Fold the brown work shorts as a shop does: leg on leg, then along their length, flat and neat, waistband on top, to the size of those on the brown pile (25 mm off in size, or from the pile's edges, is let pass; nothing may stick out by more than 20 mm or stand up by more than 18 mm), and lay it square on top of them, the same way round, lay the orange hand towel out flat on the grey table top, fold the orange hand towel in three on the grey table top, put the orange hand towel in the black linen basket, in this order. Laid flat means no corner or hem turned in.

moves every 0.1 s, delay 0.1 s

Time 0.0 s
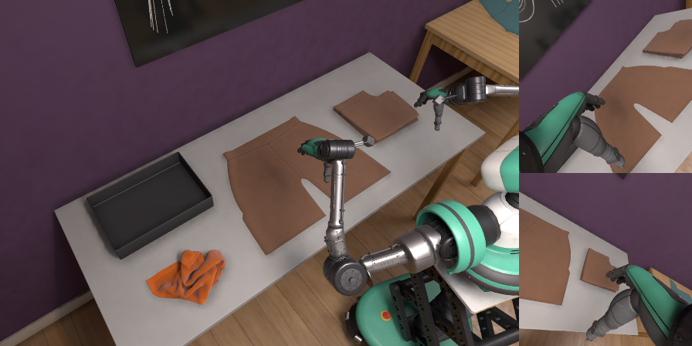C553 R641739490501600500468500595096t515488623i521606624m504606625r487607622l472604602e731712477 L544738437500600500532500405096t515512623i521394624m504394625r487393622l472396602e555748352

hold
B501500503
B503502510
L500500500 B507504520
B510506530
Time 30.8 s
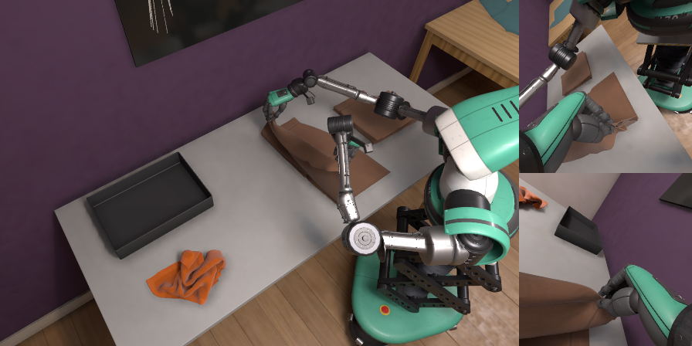C553 R509787532476597495405476479001t515537626i522553626m503552627r487549623l472549609e623767531 L568760454483597483430476433000t516462625i521448626m503452625r488452622l472451610e568743375

hold
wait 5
Re503491506
Re505484511
Re506480512
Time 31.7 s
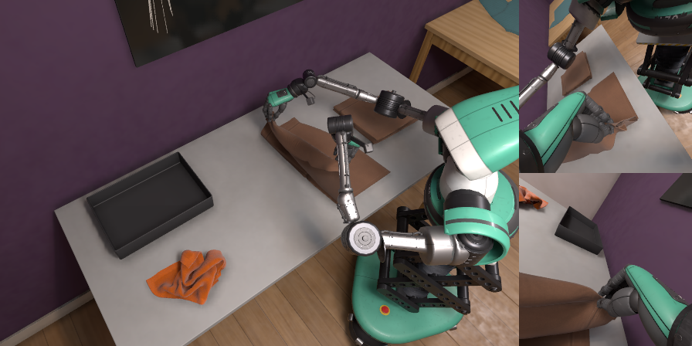C553 R509787532476597495405476479001t515537626i522553626m503552627r487549623l472549609e624763533 L568760454483597483430476433000t516462625i521448626m503452625r488452622l472451610e568743375

R501500499e505482510
Re504481509
Re503481508
R500500500e502481506
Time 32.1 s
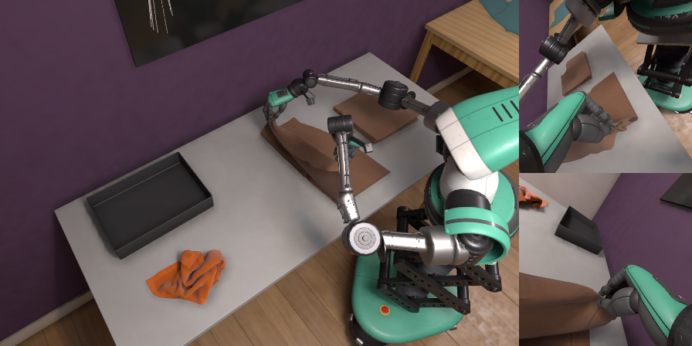C553 R509787532476597495405476479001t515537626i522553626m503552627r487549623l472549609e626756537 L568760454483597483430476433000t516462625i521448626m503452625r488452622l472451610e568743375

Re502481505
Re501481504
Re501483503
R501499500499500500500e500483502
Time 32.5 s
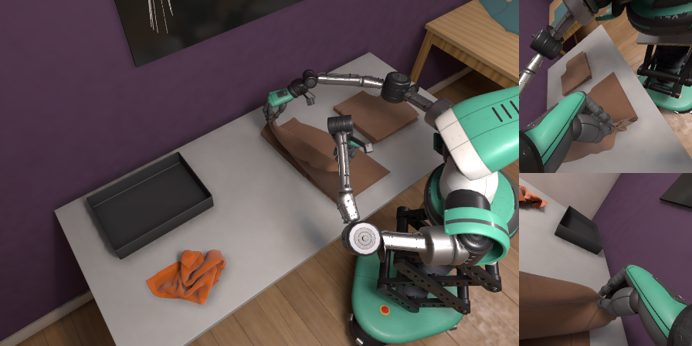C553 R509787532476597495405476479001t515537626i522553626m503552627r487549623l472549609e627748538 L568760454483597483430476433000t516462625i521448626m503452625r488452622l472451610e568743375

Re500487501
hold
hold
hold
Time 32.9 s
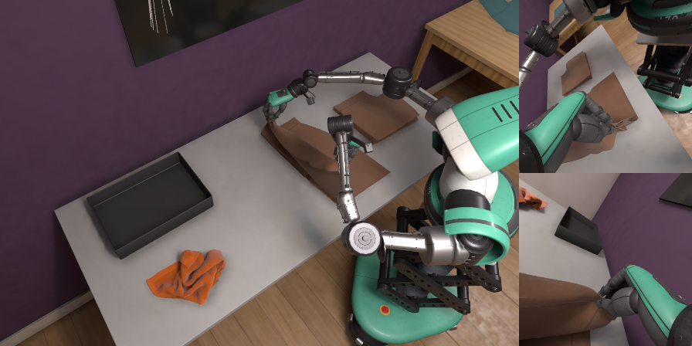C553 R509787532476597494405475479001t515537626i522553626m503552627r487549623l472549609e628745539 L568760454483597483430476433000t516462625i521448626m503452625r488452622l472451610e568743375

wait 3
R502501501 L504503502500500501500
R504503502500500502500 L507507504499500502500
R505504504500500503500 L509509505498500502500
R506504504499500503500 L509509506498500502500
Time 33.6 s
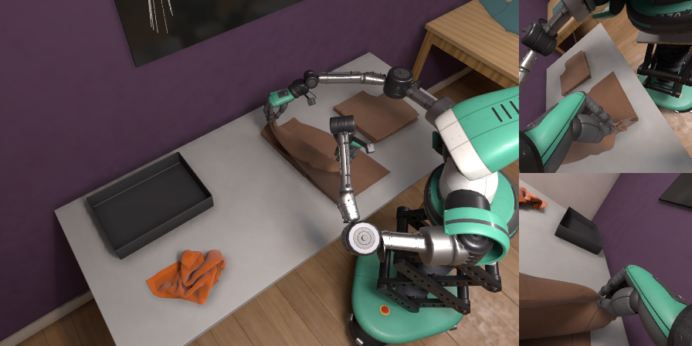C553 R511788533474596495406473479001t515537626i522553626m503552627r487549623l472549609e630746540 L570762455481596482431473433000t516462625i521448626m503452625r488452622l472451610e568744376

R506504503499500503500 L511508507498500502500
R506503504499500503500 L512507508497500503500
R506504504499500504500 L513507509497500503500
R506504504499500504500 L514507509497500503500
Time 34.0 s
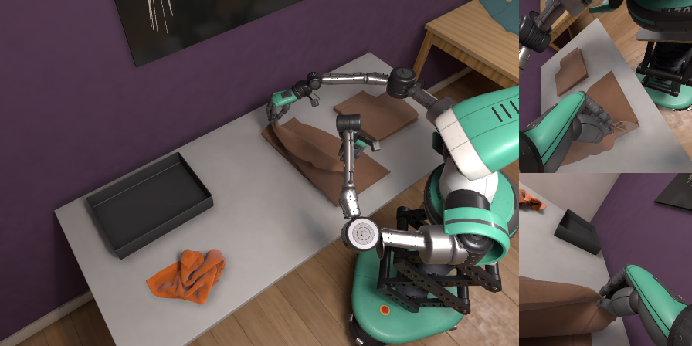C553 R512790535470595493407470479001t515537626i522553626m503552627r487549623l472549609e632747542 L574765458478595478431469434000t516462625i521448626m503452625r488452622l472451610e568744378

R506505504499500504500 L514508508497500503500e501495508
R506505504499500503500 L513509508498500503500e501490506
R506505504499500503500 L512510508498500503500e501488505
R506505504500500503500 L512512508498500503500e502492508
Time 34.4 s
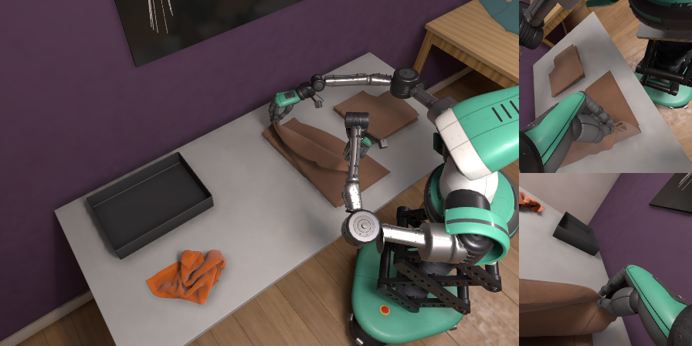C553 R515792536465594492409465480001t515537626i522553626m503552627r487549623l472549609e636749544 L579769461474593475433464435000t516462625i521448626m503452625r488452622l472451610e568742382

R506506504500500503500 L512513507497500503500e502498509
R506506505499500503500 L511513507498500503500e502500510
R507508504499500502500 L512514507498500503500
R506506504499500502500 L511513508498500503500
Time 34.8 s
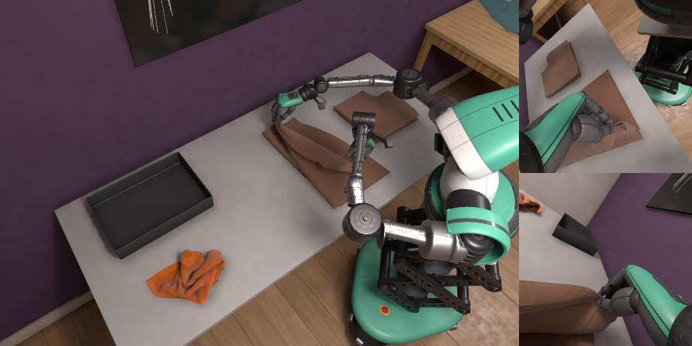C553 R517795538461592491410460480001t515537626i522553626m503552627r487549623l472549609e641752545 L584775465469591471435458437000t516462625i521448626m503452625r488452622l472451610e569740386

R506506505500500503500 L512513508497500502500
R506506505500500503500 L511513507498500502500
R506507504499500503500 L511513507498500503500
R506505504499500503500 L511512507498501503500
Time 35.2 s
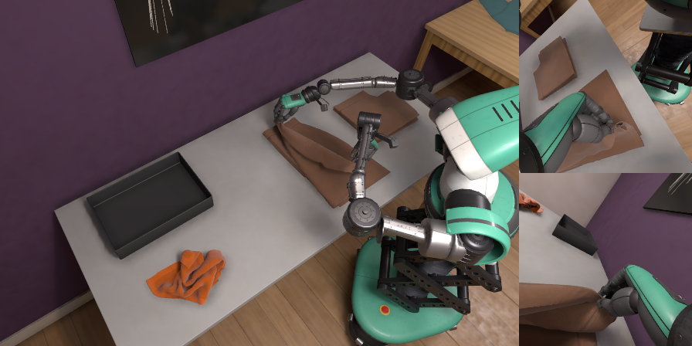C553 R520798540458590491412457480001t515537626i522553626m503552627r487549623l472549609e644754546 L589781468466588468436453439000t516462625i521448626m503452625r488452622l472451610e570741391

R506506504 L512512507498501502500
R505505504499500502500 L511511507498500502500
R505506503499500503500 L510511507498500502500
R506506503500500503500 L510511506499501502500
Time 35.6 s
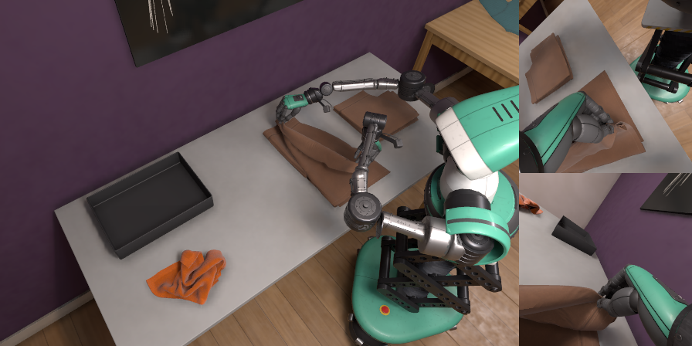C553 R522800541455589490413454481001t515537626i522553626m503552627r487549623l472549609e646756547 L592785470464587465437450440000t516462625i521448626m503452625r488452622l472451610e572742395

R505505503500500502500 L510511506499501502500e503497509
R504504503500500502500 L510510506499501502500e504493510
R504505503499500502500 L508509505498500502500e504492510
R504503503499500502500 L507507504e504493508
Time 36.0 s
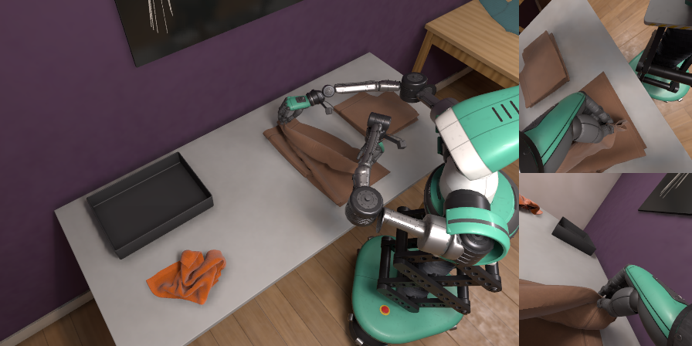C553 R524802543452587489415451481001t515537626i522553626m503552627r487549623l472549609e649759548 L597790473461585464438447442000t516462625i521448626m503452625r488452622l472451610e574740401

L505505502499500501500e502496505
R501499500500500501500 L502501501
hold
R500499500
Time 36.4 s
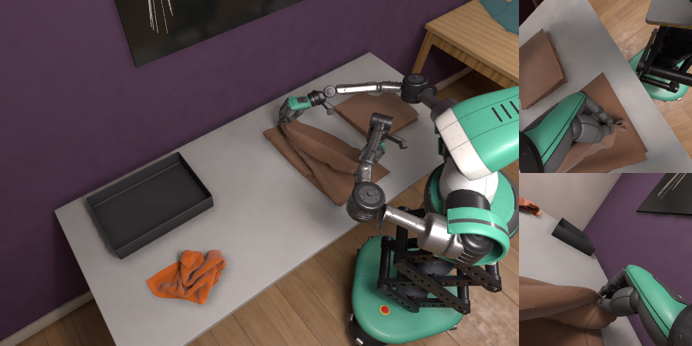C553 R524803543451587489416450481001t516537626i522553627m503552627r487549623l472549609e650760548 L598791474460584463439445443000t516462625i521448626m503452625r488452622l472451610e574739402

hold
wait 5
R502501501500500501500 L503503502
R504503503 L507507504499500501500
R506506504500500502500 L510510506
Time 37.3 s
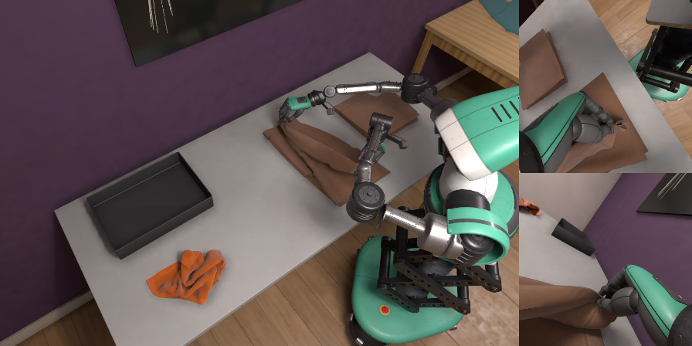C553 R524803543451586489416449481001t516537625i522553627m503552627r487549623l472549609e650760548 L598792474460584463438446443000t516462625i521448626m503452625r488452622l472451610e574740402

R506506504499500503500 L511511506499501502500
R507508504499500503500 L512513507499501502500
R508508505499500503500 L513515508498501502500
R508508505499500503500 L514516508498501502500
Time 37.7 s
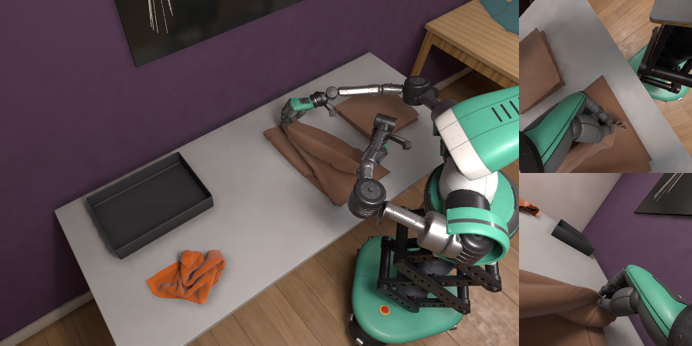C553 R527806545448585488417447481001t516537625i522553627m503552627r487549623l472549609e653763548 L602797477458582462439443444000t516462625i521448626m503452625r488452622l472451610e577741407

R508508506499500503500 L515516509498501502500e510510515
R507509505500500503500 L515516509499500502500e510516515
R507510505500500504500 L515516509499501502500e511516515
R507511505499500504500 L514516508499501502500e511517514
